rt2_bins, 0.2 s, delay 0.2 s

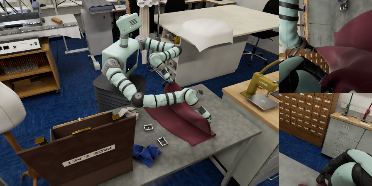R 729 -230 152, 33 38 -87, 75 -67 -1, 0, tips 13 50 97, 18 38 101, 4 48 105. L 436 -21 219, 51 40 -76, -61 79 0, 0, tips 13 -39 101, 17 -51 105, 4 -48 105. Base. Camera 684 -1086 935, -34 72 -61, 91 42 -2

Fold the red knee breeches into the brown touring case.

0 133 134 133 128 128 128 255 128 128 128 128 128 128 128 128 128 143 145 137 125 130 131 255 128 128 128 128 128 128 128 128 128 128 128 128
